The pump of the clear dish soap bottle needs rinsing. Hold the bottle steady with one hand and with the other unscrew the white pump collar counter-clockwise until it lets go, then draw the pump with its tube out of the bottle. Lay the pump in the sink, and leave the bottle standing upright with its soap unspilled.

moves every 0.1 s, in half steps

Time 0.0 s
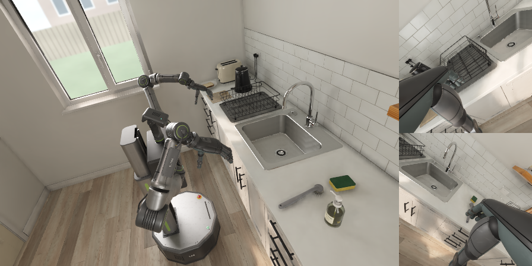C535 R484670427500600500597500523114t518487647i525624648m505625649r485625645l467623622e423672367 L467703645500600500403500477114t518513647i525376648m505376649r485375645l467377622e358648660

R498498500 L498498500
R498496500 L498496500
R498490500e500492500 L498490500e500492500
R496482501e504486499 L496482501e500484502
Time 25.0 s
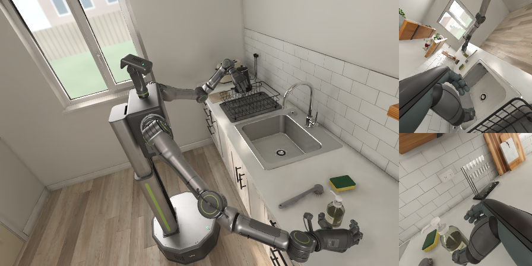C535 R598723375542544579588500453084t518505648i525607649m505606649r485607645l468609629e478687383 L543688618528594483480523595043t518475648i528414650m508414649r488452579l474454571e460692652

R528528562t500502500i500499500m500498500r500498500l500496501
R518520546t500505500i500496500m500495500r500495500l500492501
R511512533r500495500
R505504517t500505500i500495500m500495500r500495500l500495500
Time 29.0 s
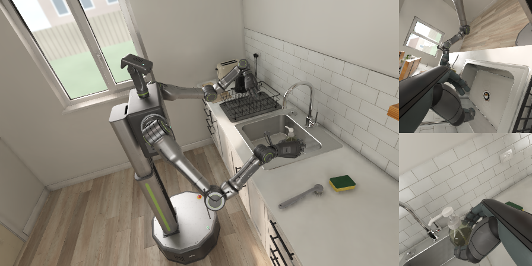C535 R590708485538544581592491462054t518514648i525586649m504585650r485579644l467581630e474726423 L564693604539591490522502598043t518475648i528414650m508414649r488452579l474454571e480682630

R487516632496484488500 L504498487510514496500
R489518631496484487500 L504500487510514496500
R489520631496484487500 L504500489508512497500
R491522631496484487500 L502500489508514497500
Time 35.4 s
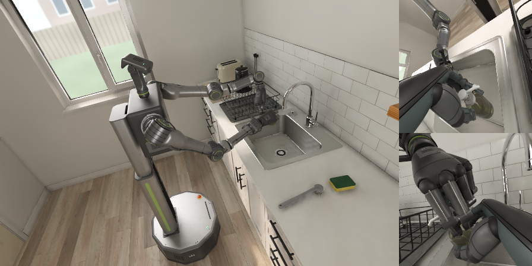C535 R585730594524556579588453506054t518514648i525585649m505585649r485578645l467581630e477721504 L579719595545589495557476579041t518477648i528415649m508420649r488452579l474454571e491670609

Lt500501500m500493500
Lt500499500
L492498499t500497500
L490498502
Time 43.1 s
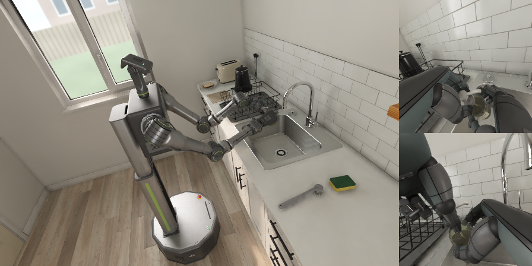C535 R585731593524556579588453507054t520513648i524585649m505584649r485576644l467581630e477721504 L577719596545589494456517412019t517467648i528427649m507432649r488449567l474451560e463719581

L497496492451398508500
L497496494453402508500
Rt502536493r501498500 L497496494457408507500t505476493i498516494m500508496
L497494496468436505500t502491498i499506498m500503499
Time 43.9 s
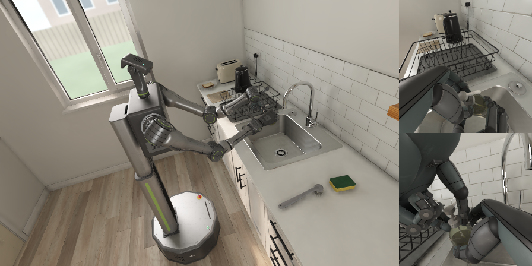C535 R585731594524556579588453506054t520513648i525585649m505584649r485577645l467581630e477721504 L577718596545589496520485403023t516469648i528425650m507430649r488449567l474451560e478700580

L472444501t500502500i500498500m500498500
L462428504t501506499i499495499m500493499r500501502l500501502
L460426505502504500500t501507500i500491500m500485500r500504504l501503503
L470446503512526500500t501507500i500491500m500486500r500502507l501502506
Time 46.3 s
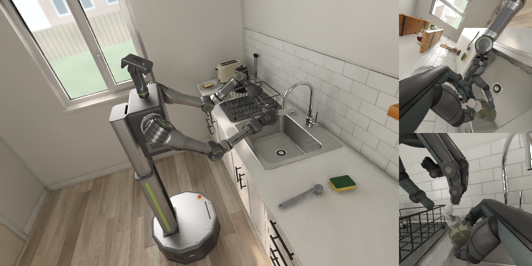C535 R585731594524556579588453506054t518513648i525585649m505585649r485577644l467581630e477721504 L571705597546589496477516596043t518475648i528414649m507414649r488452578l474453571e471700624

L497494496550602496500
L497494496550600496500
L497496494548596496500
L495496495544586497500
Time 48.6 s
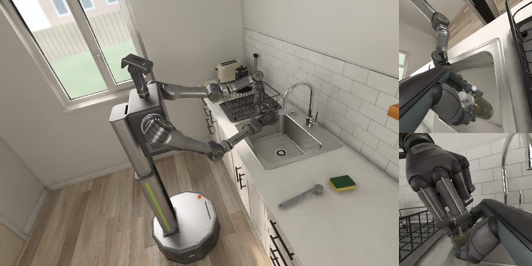C535 R585731594524556579588453506054t518513648i525585649m505585649r485577644l467581630e477721504 L577718596545589496558475578036t518472648i528418649m507418649r488452578l474453571e490672610

Lt500497500i500506500m500505500
Lt500497500i500506500m500505500
Lt499497500i500506500m500505500
L495496497t499497500i500506500m500505500
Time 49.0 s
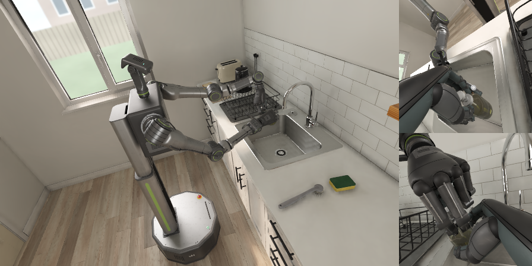C535 R585730594524556579588453506054t518513648i525585649m505585649r485577644l467581630e477721504 L578719596545589496557474578027t518469648i528424650m507424649r488452578l474453571e490672610

Lt500501500i500501500m500505500
Lt500501500m500505500
Lt500493499i499506499m500502499
Lt501481496i499511497m500506497r500500497l500500498
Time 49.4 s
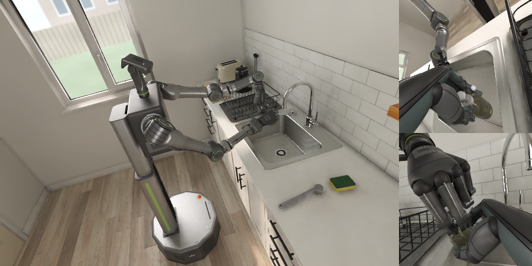C535 R585731594524556579588453506054t518513648i525585649m505585649r485577644l467581630e477721504 L578719596545589496557474578024t518469648i528426650m507427649r488452578l474453571e490672610

L496496499498496500500t502475493i498514496m500509495l501500497
L496496499484468501500t502477493r500500496l501499497
L496496499468436503500t502477493i497515495m499511495r500500497l501499497
L494498499454412504500t503476493i497516495r500500497l501499497
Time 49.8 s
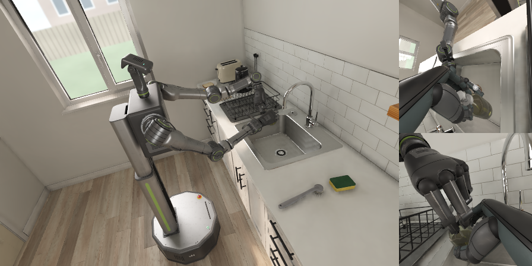C535 R585730594524556579588453506054t518513648i525585649m505585649r485577644l467581630e477721504 L578719596545589497539484591021t517466648i529427650m507428649r489452574l475453567e488677613

L494498499450402504500t504473491i497517494m499513495r500500497l500499497
L494498499448400503500t504469489i497518493m500514494r500499497l500500497
L495496497448402503500t505468489i497519493r500499497l500500497
L495498497448402503500r499499497l500499497
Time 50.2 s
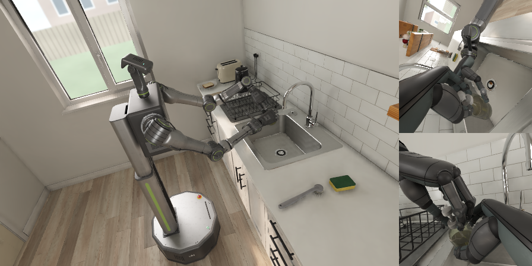C535 R585731594524556579588453507054t518513648i525585649m505585649r485577644l467581630e477721504 L578719596545589497489509599020t517466648i529428650m507428649r489451570l475452563e476697620

L495498497450406502500r499499497
L495498495452408504500
L497498494454410504500
L497498496456410503500t506468488r500498499l500499499
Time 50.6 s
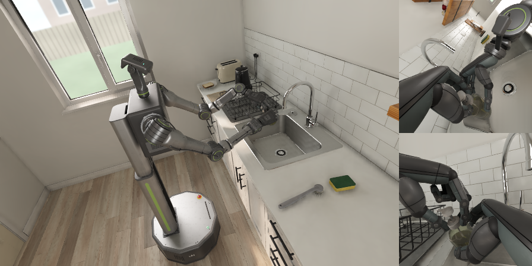C535 R585731594524556579588452507054t517513648i525584649m505584649r485577644l467581630e477721504 L577719596544590496435535567020t517466648i530428650m508428649r488451568l474451561e464713618

L497498496456412501500
L495498497458412501500
L497498494456412503500
L497498494456412503500
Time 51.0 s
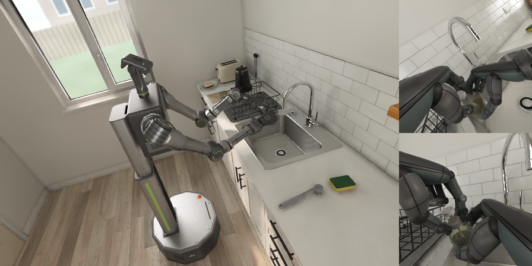C535 R585730594524556579588453507054t517513648i525584649m505584649r485577644l467581630e477721504 L577719596545589495412545515020t517466648i530428650m508428649r488449567l474450560e457722607

L497498494456412503500
Rt503536493i499483496m500488496 L497498496458410505500
L497498496456410505500
L497498496456408505500t507468489i495519493
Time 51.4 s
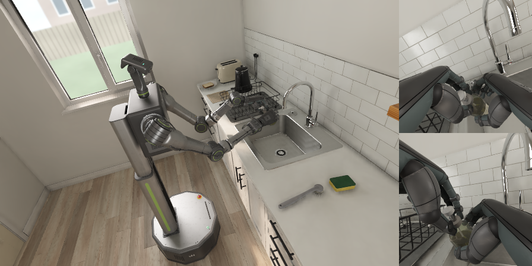C535 R585731594524556579588453506054t517513648i524585649m505584649r485577644l467581630e477721504 L577719596545589495418539458020t517466648i530428650m508428649r488449567l474450560e456725592

L497498494456406505500
L497498494454404505500
L497498494454404505500
L497498496452402506500
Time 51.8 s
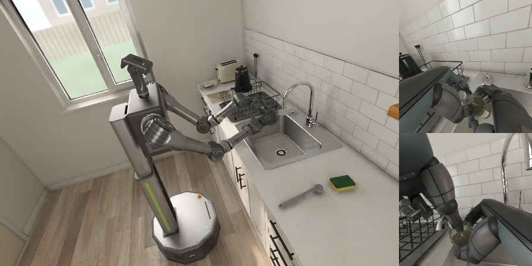C535 R585731594524556579588453506054t517513648i524585649m505585649r485577644l467581630e477721504 L577719596546589495448522417020t519466648i529427650m508428649r488449567l474450560e462719580

L499498496453402508500
L497496496453402508500
L497496496453404508500
L497496496452406506500
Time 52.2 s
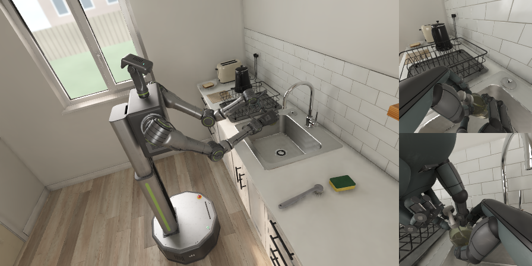C535 R585731593524556579588453506054t517513648i524585649m505585649r485577644l467581630e477721504 L577719596546589496509491401020t519466648i529427650m508428649r488449567l474450560e474705579

L494490499461422506500
Rt503538493i500479495m501487497r501498500l500499500 L488480500474450504500
Rl500497500 L484474501
hold
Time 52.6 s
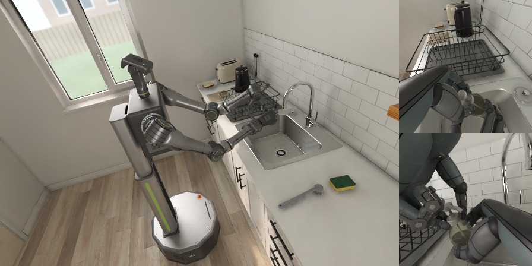C535 R585730594524556579588453506054t518513648i524585650m505585650r486577644l467579630e477721504 L576716596546589496537477410020t521466648i529427650m508429648r488449567l474450560e482694582

L491488497t501474491i496518493m499509496r500499499
Lt500477492i497516494m499507497
hold
Lm500507497
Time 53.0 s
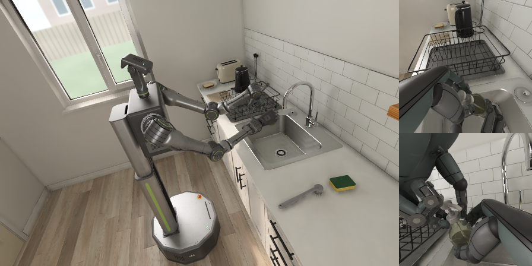C535 R585731594524556579588453506054t518513648i525585650m505585650r486577644l467578630e477721504 L576716596546589496537477410021t519467648i529427650m507429648r488448566l474450560e482694582

hold
hold
L496496501
hold
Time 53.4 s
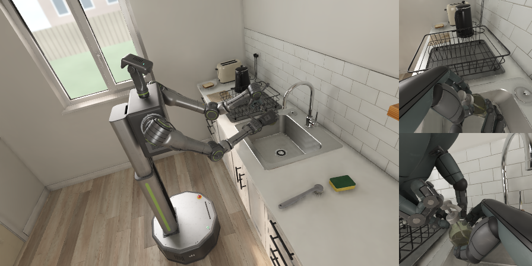C535 R585730594524556579588453506054t518513648i525585650m505585650r486577644l467578630e477721504 L576716596546589496537477410021t519467648i529427650m507429648r488448566l474450560e482694582

hold
hold
hold
hold
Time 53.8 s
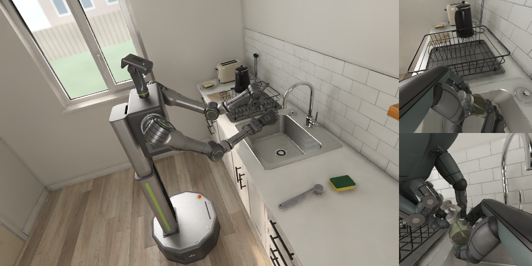C535 R585730594524556579588453506054t518513648i525585650m505585650r486577644l467578630e477721504 L576716596546589496537477410021t519467648i529427650m507429648r488448566l474450560e482694582

L488480502504508499500t501478494i496515495
Rt502534494i500481496l500499500 L478462502508516501500t501480494i497514495m500506498
Rt502532495m500488497 L468440501512524500500t501481495i497513496m500505498
Rt501531495i500482496 L462426500516530499500
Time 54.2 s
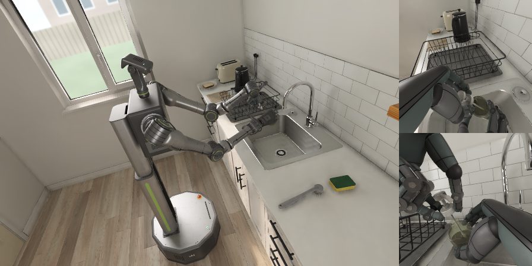C535 R585730594524556579588453506054t518513648i525585650m505584650r486577644l467577630e477721504 L573709596545589495528481406021t518467648i529427650m507428649r488448566l474450560e481696581

Rt501530495r500498500 L456418503518534497500t502479494i497514495m500507497
Rt501530496i499483496 L454414504520536497500t502478493i497515495
Ri499484496m500489497 L454412504520536497500t502477493m500508497
Rt501529496 L456416503518534499500
